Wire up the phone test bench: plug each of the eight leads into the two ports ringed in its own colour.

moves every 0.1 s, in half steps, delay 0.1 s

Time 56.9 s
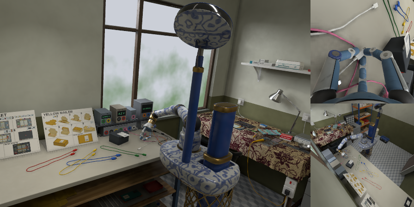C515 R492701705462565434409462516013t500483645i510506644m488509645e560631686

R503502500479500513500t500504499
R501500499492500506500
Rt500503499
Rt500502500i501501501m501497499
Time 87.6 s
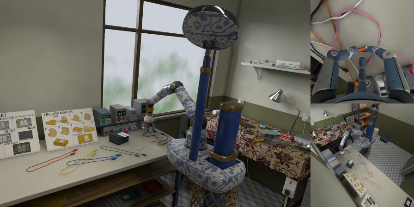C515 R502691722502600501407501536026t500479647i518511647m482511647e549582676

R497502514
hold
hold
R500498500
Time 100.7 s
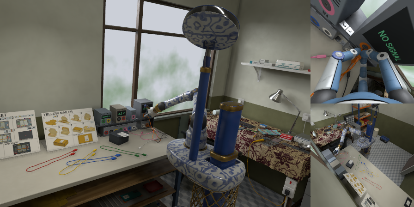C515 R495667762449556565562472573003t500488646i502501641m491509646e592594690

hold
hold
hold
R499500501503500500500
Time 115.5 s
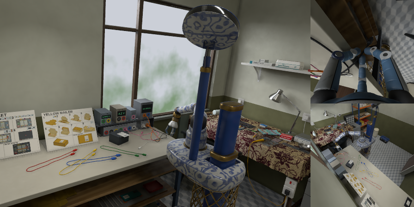C515 R553711751475594479592516464011t500488646i512507646m488507646e598623695

R497498497t500504500i496497500m504497500
Rt500505500i495497500m504497500
Rt500505500i495497500m505497500
Rt500506499i494497499m505497499
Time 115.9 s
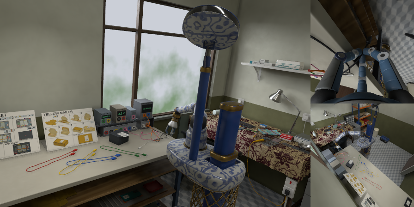C515 R552711751475594479592516464003t500491647i509505647m491505647e599623695

Rt500504499i493496499m504497499
Rt500505497i495497497m505497497
Rt500512494i487492491m513492492
Rt500518490i480488485m520488486
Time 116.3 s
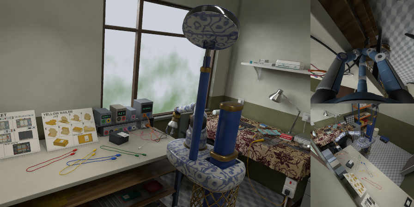C515 R552711751475594479592516464001t500491649i507504649m492505648e599623695

Rt500521488i476486482m524485483
Rm522486484
hold
hold
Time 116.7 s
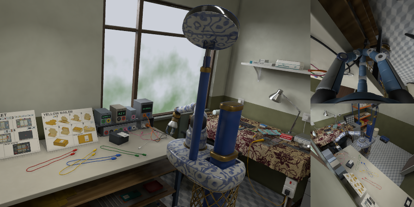C515 R552711751475594479592516464000t500493648i506505648m494505647e599623695

R500498500
R500486500
R503474500503500497500
R504466501
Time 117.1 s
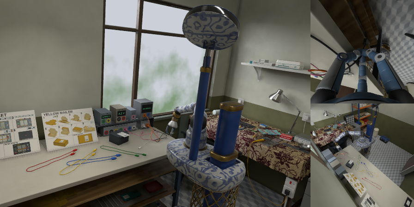C515 R552710751475594479592516464000t500494647i504503647m494505647e599622695

R504464501503500497500
R503464500504500496500
R503462500504500496500i479487484
R504460499503500494500
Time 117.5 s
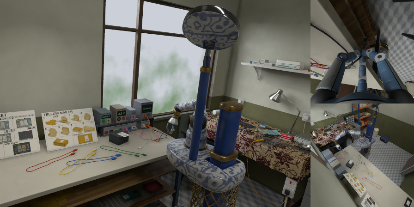C515 R553702751478596482592515465000t500494647i504503647m494505648e601616694

R504462496503500494500
R501458493504500493500
R500452489506500494500
R500452486507500493500
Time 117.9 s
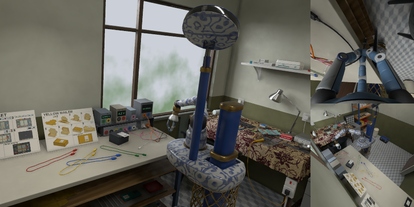C515 R554694750482597485593512465000t500494647i504503647m494505648e602608692

R500452483506500492500
R497452483506500492500
R499454484506500492500
R500460486504500493500
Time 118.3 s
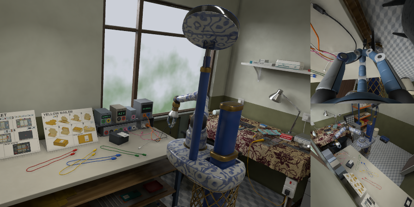C515 R554684747488599490593508465000t500494647i504503647m494505648e603597689

R500470489503500494500
R500484494503500497500
hold
hold
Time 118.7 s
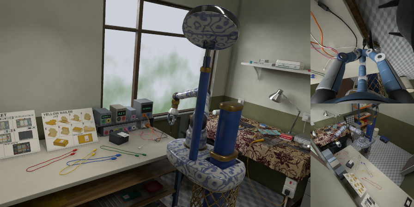C515 R554677745492599493594505466000t500494647i504503647m494505648e603590686

hold
R503498486501500496500
R504498467504502493500
R507498448507504490500
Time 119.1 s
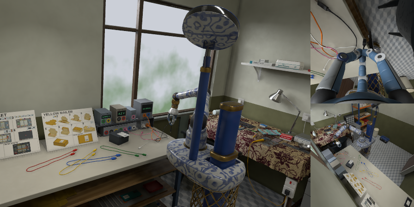C515 R554677744493600494594505466000t500494647i504503647m494505648e604589686

R510500436510504487500
R511500429511506486500
R510498428511506486500
R508498429510506484500
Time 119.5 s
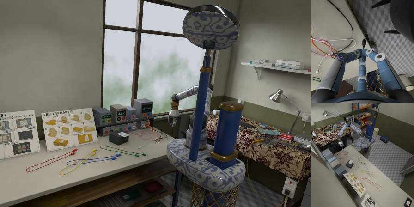C515 R556677731502600502593499462000t500494647i504503647m494505648e604577679

R508500429510504484500
R508500429508504483500
R508500429510506482500
R504506431511506480500
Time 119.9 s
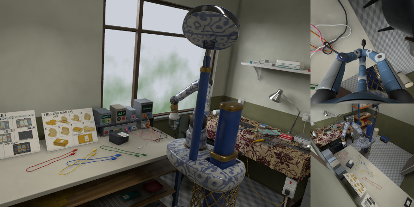C515 R558677716513599510591492459000t500494647i504503647m494505648e599565670

R497510435513504479500e448478485
R489518441514504475500e436494502
R483524446517504472500e422510516
R479528451518504470500
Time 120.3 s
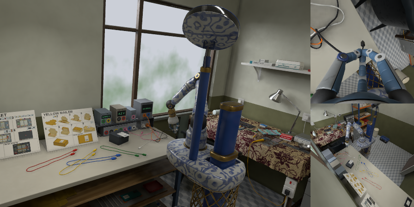C515 R558680702529594519587482454000t500494648i504503647m494505648e587560666

R477528452520504469500
R477528452517504469500
R477528455516504470500
R479528459516502473500
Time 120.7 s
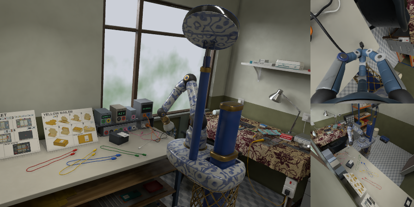C515 R554685692549582530581471448000t500494648i504503647m494504648e568567671

R480526466514502477500
R482524473511502483500
R482522479507500487500
R483522480506500489500
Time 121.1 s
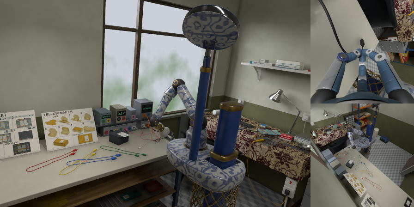C515 R549691685562569537574464443000t500493648i504503647m494504648e550578674

R480524480506500489500e455546503
R480524480507500490500e458546500
R482524482507500490500
R483522483507500490500
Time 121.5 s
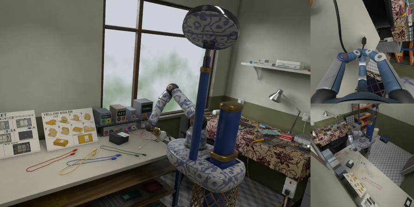C515 R545696681568562540571460442000t500493648i504503647m494504648e540588674

R486518486506498492500
R492510492
hold
hold
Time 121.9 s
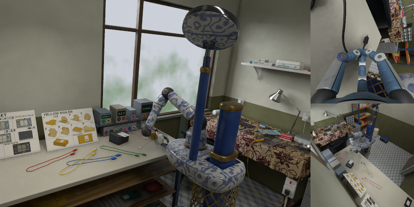C515 R542699678571556543569459440000t500493648i504503647m494504648e533594672

hold
Rt500518489i481489485m521488485
Rt500508494i491495492m510494491
Rt500493498i506503498m496502497
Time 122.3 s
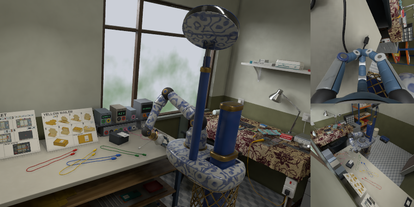C515 R543699678571556543569459440000t500493648i504503647m494504648e533594672

Rt500486499i514508500m489506499
Rt500485500i516509501m488507500
Rt500490500i512507502
Rt500497500i504503501m496503501
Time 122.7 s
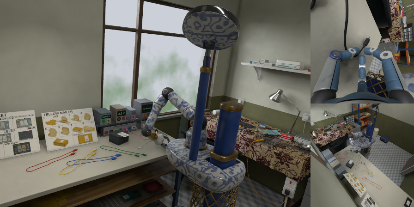C515 R543699678571556543569459440013t500484646i512507645m488507645e533594672

Ri500500501m499501501
R499496499
R497490497497496503500t500501500
R496478496493490510500
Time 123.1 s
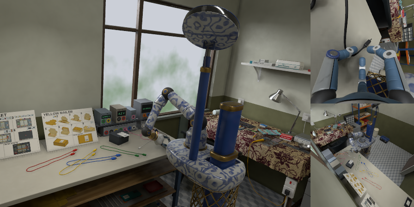C515 R543699678571556543569459440028t500478646i519511647m481511647e533594672

R492466494490486516500
R490458493487484516500
R489456492486482517500
R490460493487482516500
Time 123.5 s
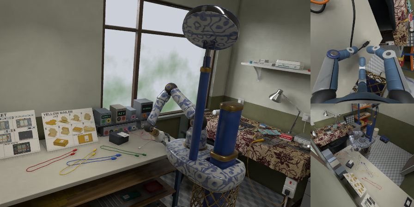C515 R541694677562564545577461449026t500479646i518511647m481511647e539583671

R493470496490488513500
R494482497493492507500e530476499
R497492500e514492503
hold
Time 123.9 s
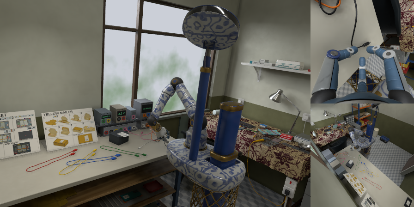C515 R539686675549574546586466462026t500479646i518511647m481511647e547573668

hold
hold
hold
hold
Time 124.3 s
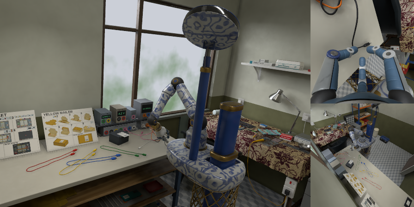C515 R538686676549574546586466462026t500479646i518511647m481511647e548573669

R500488500
R500474500
R500462500499500501500
R500454500
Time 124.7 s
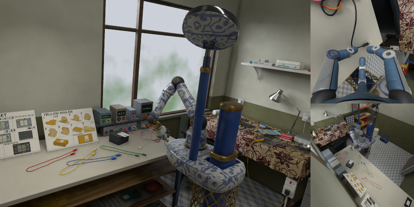C515 R538684676549574546586466462026t500479646i518511647m481511647e549571667

R500460500
R500472500
R500486500
hold
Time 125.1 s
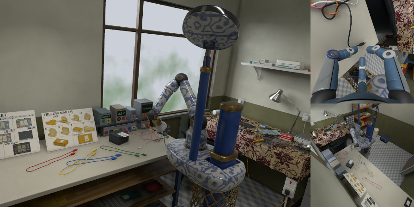C515 R538676675549575545586466462026t500479646i518511647m481511647e554564663

hold
hold
R493502501499498501500
R477506506497488506500
R455512511492472511500
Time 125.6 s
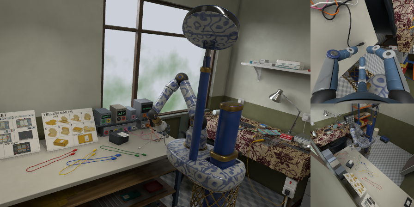C515 R538675675549575545587466463026t500479646i518511647m481511647e554564663

R428516513487458516500e501494496
R402516510486442520500e499492490
R377512504483424523500e501488487
R354504490484404524500e504486484
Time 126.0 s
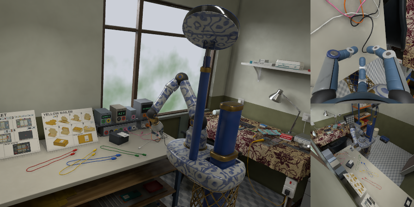C515 R522679678526582550596474493026t500479646i518510647m481511647e553563662

R340492471487388524500e506484483
R333478444492372523500e507484482
R340464411500356523500e506482480
R361454381509346520500
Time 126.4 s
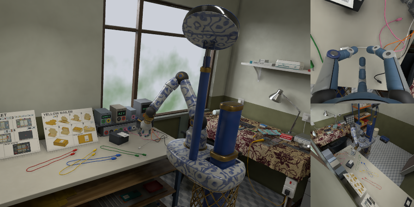C515 R487677672475587542574489567026t500479646i518510647m482511647e554561659

R390448362516340518500
R428454369521350518500
R466470401520372514500
R494488441520392506500e497504503
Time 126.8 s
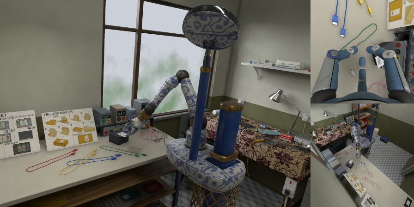C515 R463668644440580500475481595026t500479646i518510647m482511647e554557654

R516504473521408496500e496506504
R535518501524420487500e493508507
R548526525528430480500e492508506
R557528545530438476500e490506501
